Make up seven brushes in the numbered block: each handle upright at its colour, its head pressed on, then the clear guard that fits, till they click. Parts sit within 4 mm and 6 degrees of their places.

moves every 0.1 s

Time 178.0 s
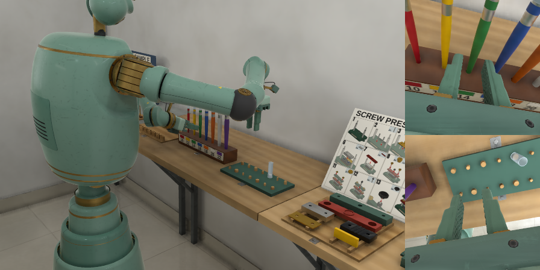C519 R546626611500600501563501422026e525583544 L491641668573537557562500421026e421601700

R530544464
R529543465
R526539468
R520529476
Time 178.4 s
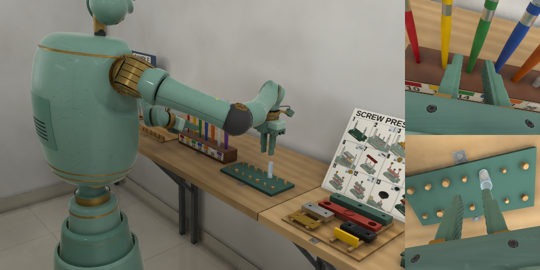C519 R557643597500600501563501422026e521591535 L491641668573537557562500421026e421601700

R512517485
R505507494
R501502498
hold
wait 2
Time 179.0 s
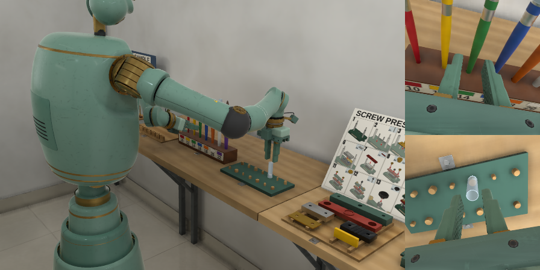C519 R560646594500600501563501422026e520593533 L491641668573537557562500421026e421601700

R500500500
R500504500
R499509500
R499514500
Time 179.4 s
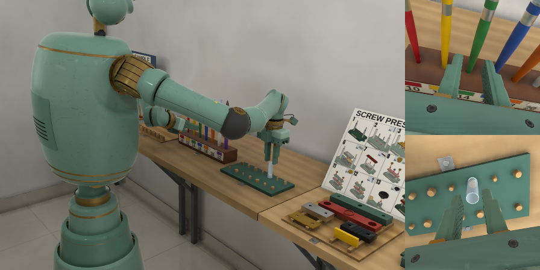C519 R560649594500600501563500422026e520594533 L491641668573537557562500421026e421601700

R499516500
R499512500
R500506500
R500502500
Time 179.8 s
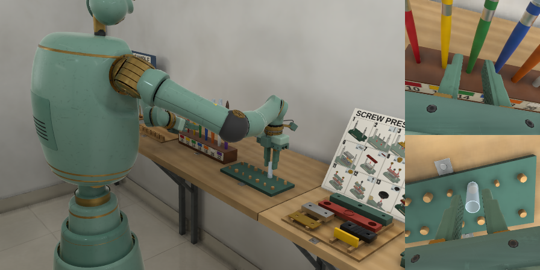C519 R560654594500600501563501422026e519596534 L491641668573537557562500421026e421601700

hold
R499500500
hold
R500500499500500500475
R500499499
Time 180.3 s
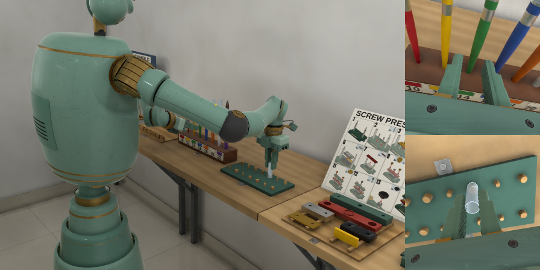C519 R560654594500600501563501422016e519596534 L491641668573537557562500421026e421601700

hold
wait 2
R500494500
R499489500
R498483501
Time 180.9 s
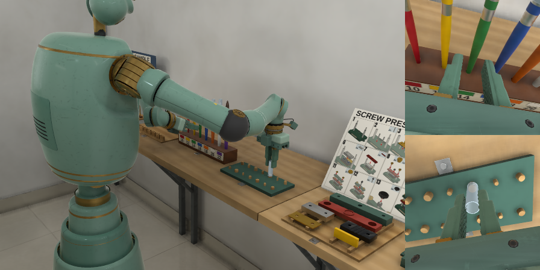C519 R560652594500600501563500422016e519595533 L491641668573537557562500421026e421601700

R496478504
R491471511
R484465518
R478458526
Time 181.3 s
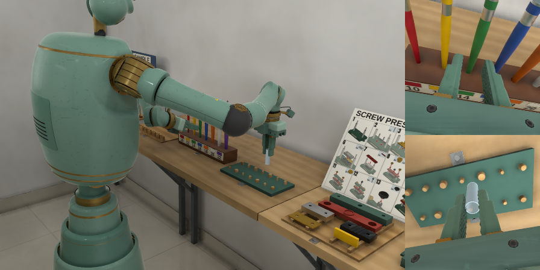C519 R556640598501600501563500422016e521591534 L491641668573537557562500421026e421601700

R473452532
R471450535
R471449535
R471449535
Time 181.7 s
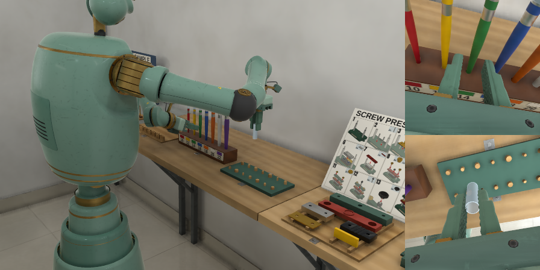C519 R545620612501600501563500422016e526581543 L491641668573537557562500421026e421601700

R470449534
R470449534
R470451535
R470460536
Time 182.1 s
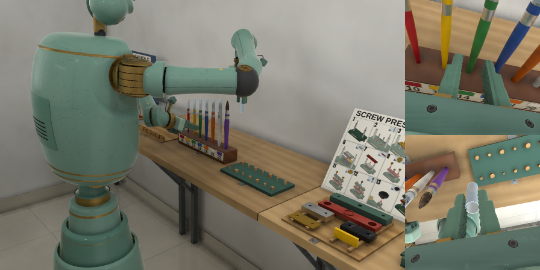C519 R533599626500600501563500422016e527566557 L491641668573537557562500421026e421601700

R470472535
R476486528
R483496519
R492501510
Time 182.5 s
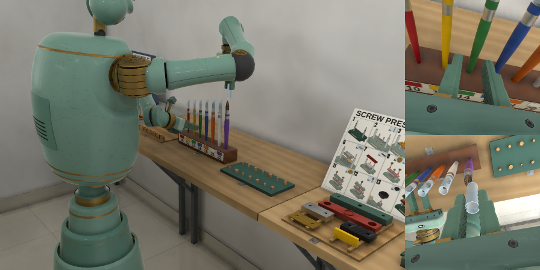C519 R523592638500600501563500422016e526559569 L491641669573537557562500421026e421601700

R497501503
hold
hold
R499502500
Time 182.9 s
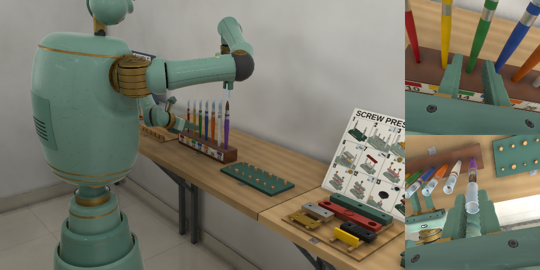C519 R522592639500600501563501422016e525559570 L491641668573537557562500421026e421601700

R499505500
R499510499
R500515499
R500518500
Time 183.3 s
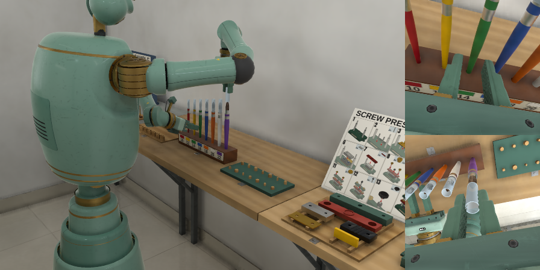C519 R522597639500600501563501422016e526562569 L491641668573537557562500421026e421601700

R500518500
R499518500
R499518499
R500516499e500515499
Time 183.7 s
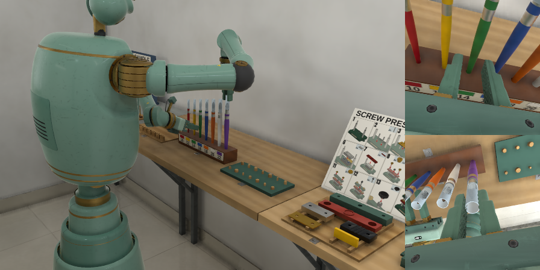C519 R522604639500600501563501422016e526568569 L491641668573537557562500421026e421601700

R500513499e500513499
R499510500e499510501
R499508500
hold
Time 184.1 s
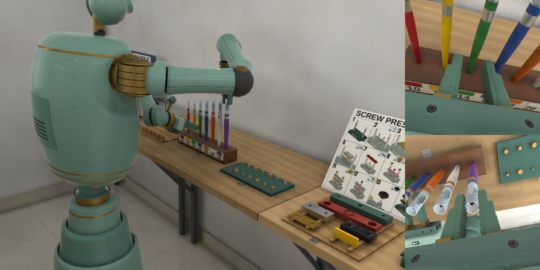C519 R522607639500600501563501422016e526571569 L491641668573537557562500421026e421600700

hold
R500503499
R500499499
hold
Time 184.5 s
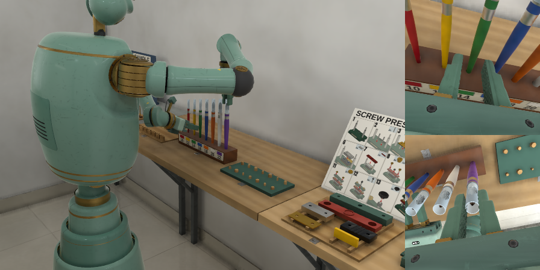C519 R522607639500600501563501422016e526571569 L491641668573537557562500421026e421601700

hold
hold
R499499500499500500511 L495498504
R500498500 L489496510
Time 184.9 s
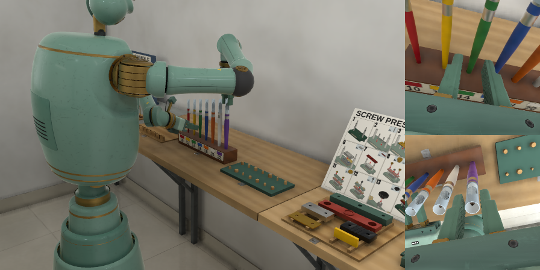C519 R522607639500600501563500422027e526571569 L490641669573537557562500421026e421600701

R500492500500500500500 L479493520
R499485500 L470490527
R497474502 L464488532e467483530
R496466504 L462488533e464479530
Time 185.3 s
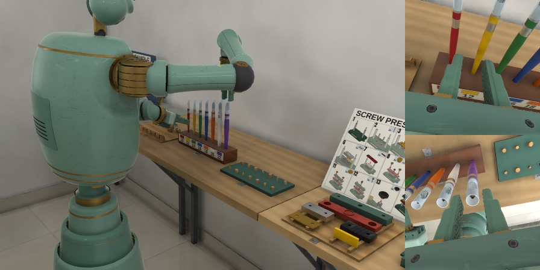C519 R522602639500600501563500422027e526566570 L479637679573537557561500421026e410596711

R492461509 L460488533e460477527
R489460513 L460487532e456476524
R489467513 L460488530e456475521
R492478509 L463489527
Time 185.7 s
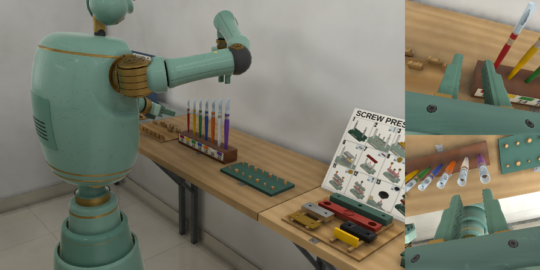C519 R518586644500600501563500422027e523554575 L462632692573537557561500421026e392586721

R497490504 L473492520e462485510
R499496501 L483494513e469495504
L491498506
hold
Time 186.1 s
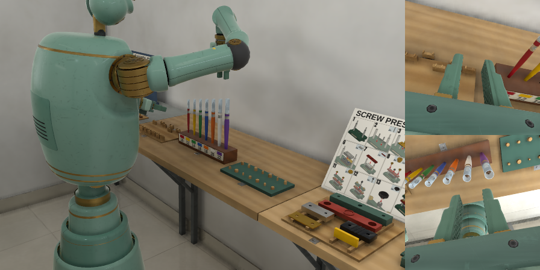C519 R517583645500600500563500422027e522552577 L454630698573537557562500421026e380582724

hold
L500499500
hold
hold
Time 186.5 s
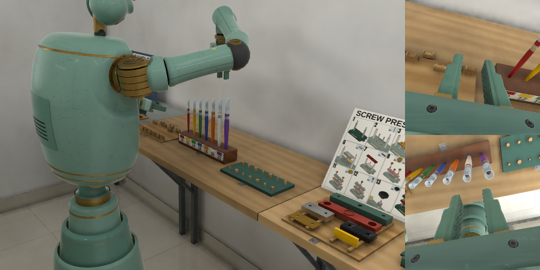C519 R517583645500600501563500422027e522552577 L454630698573537557562500421026e379582724

hold
hold
hold
hold
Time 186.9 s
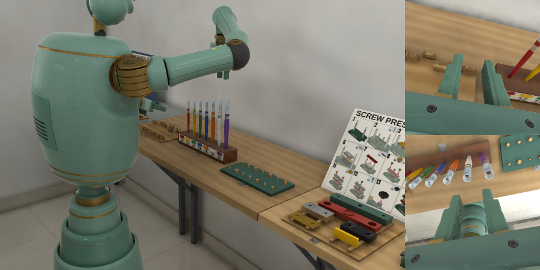C519 R517584645500600501563500422027e522552577 L454630699573537557562500421026e379582724

done
